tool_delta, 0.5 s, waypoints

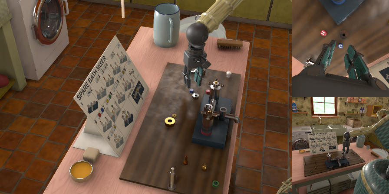R 197 992 1252, 0 100 0, -95 0 -31, 37. Base. Camera 1925, 0 65 76, 100 0 0

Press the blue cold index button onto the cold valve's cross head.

R500500516500500500500 B500500500
